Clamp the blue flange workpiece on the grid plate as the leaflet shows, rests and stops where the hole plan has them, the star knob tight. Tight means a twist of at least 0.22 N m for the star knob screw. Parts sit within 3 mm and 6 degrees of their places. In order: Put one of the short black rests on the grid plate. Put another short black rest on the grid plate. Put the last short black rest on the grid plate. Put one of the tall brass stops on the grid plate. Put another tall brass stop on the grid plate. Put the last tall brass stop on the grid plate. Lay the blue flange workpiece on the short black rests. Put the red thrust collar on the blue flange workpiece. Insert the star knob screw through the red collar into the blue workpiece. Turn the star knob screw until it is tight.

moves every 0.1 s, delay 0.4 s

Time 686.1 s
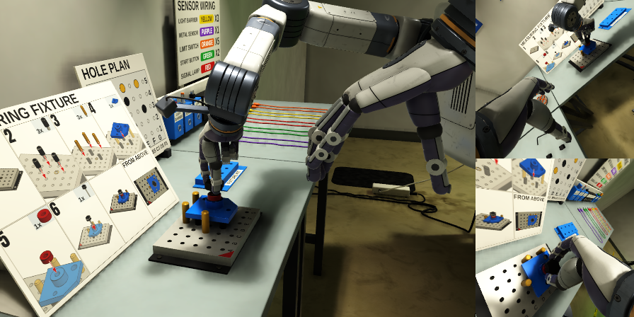C519 R489580444500600500476500597030t514522624i524566625m507568625r490543556l478542551e525507492 L536542356500600500590500456096t515512623i521394624m504394625r487393622l472396602e629509307

R501499499500441500500t500501500i500502500r500496504l501498505e506487548
R502500499499440500500
R501500499499440499500i500501500r500499505l500499503e510497553
R501501500499442499500i500501500r500500503l500500502
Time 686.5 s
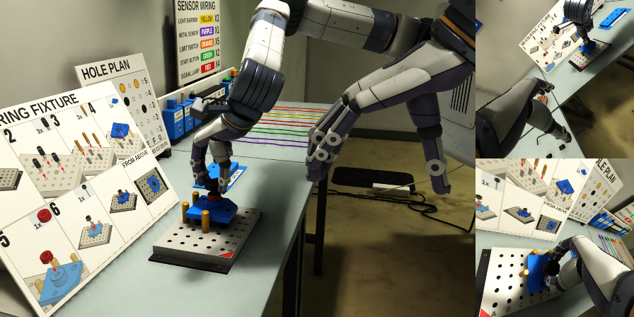C519 R489580444500600500428500570039t514518624i524571625m507573625r490543556l478542551e526501501 L536542356500600501590500456096t515512623i521394624m504394625r487393622l472396602e629509307

R501500500499446500500e511498536
R501500501499453500500t501500500r500500502l500500502e509494521
R499499500499462500500r500500502
R499499499499469500500r500500502l500500502
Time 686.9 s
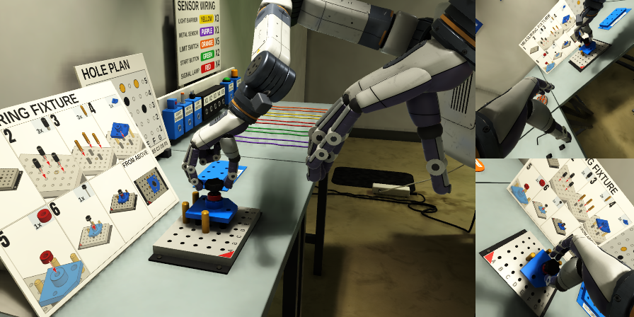C519 R489580444501600501400501491039t514519624i524573625m507574625r490540560l478540555e529498521 L536542356500600500590501456096t515512623i521394624m504394625r487393622l472396602e629509307

R499499499498471500500r500500502e500519515
R499499500499470500500
R499501502499469500500l501499501
R500501501500468500500r500500501
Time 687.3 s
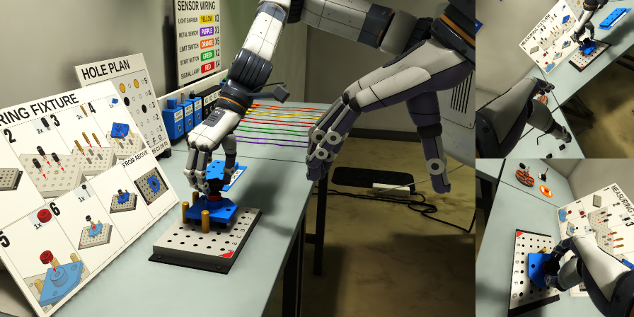C519 R490580444500600501429501430040t515519624i524574625m507574625r490540564l478540558e533497532 L536542356500600500590500456096t515512623i521394624m504394625r487393622l472396602e629509307

R500500500500467500500
R500500500500461500500
R500501501500454500500
R500501501500448500500e487520464
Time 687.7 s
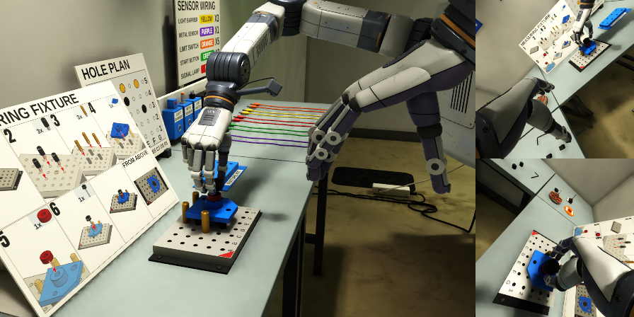C519 R490580444500600500464500407040t515519624i524574625m507574625r490540565l478540559e532507537 L536542356500600500590500456096t515512623i521394624m504394625r487393622l472396602e629509307

R500500500500445500500
R500500499500441500500
R500501500501440500500e490502433
R500500500501439501500
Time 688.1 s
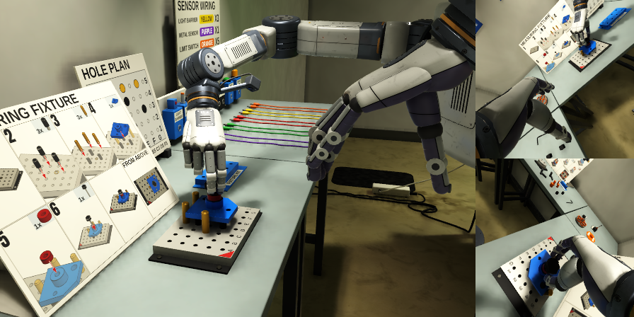C519 R490580444500600500519500402040t515519624i524574625m507574625r490540566l479539560e529521532 L536542356500600500590500456096t515512623i521394624m504394625r487393622l472396602e629509307

R499499501501439501500
R499499501501450501500e502495450
R499499500502473500500
R499499501
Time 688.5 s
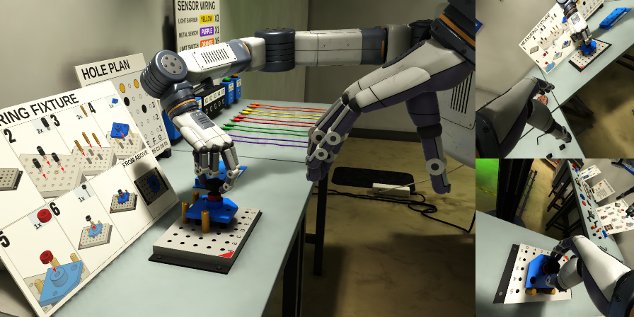C519 R490580444501600499585499447040t515519624i524574625m507574625r490540566l479539560e523525510 L536542356500600500590500456096t515512623i521394624m504394625r487393622l472396602e629509307

hold
hold
hold
hold
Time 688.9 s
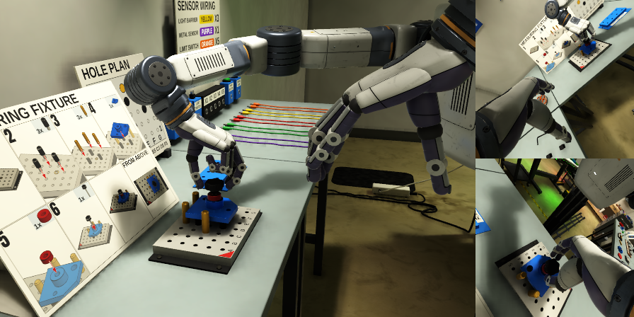C519 R490580444501600499599499511040t515519624i524574625m507574625r490540566l479539560e524524491 L536542356500600500590500456096t515512623i521394624m504394625r487393622l472396602e629509307

R500500499t500505500i500496500m500495500
hold
R500501500500501501500t500505500i500496500m500495500
R500501500500502501500t500501500i500496500
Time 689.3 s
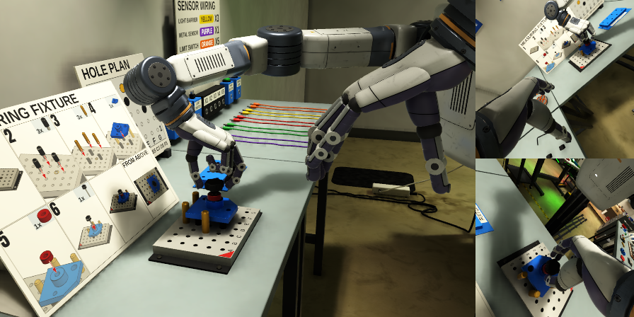C519 R490580445501600500599499512040t515519624i524574625m507574625r490540566l479539560e524524491 L536542356500600500590500456096t515512623i521394624m504394625r487393622l472396602e629509307

R500500500500503500500t500499500m500499500
R500500500500505500500i500496501
R500500500500512500500t500504499i500499500m500497499
R500500500500522500500t501511498i499497499m500494498r500501498l500500498
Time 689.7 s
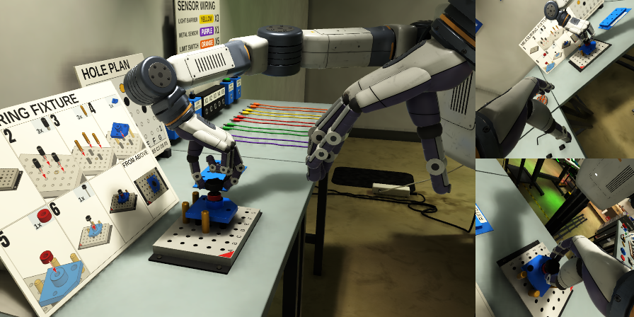C519 R490580444500600500599500511032t515523625i524570625m507570626r490540566l479539560e524524491 L536542356500600500590500456096t515512623i521394624m504394625r487393622l472396602e629509307

R500501500500538500500t501517496i499494497m499492497r500500497e497501536
R500500500499552500500t502513497i499494498m499493498r500500497l501500497
R500500500499560500500t501513497r500500497e503500565
R500500499499562500500t501515497i499493499m500493498r500500497l501501497
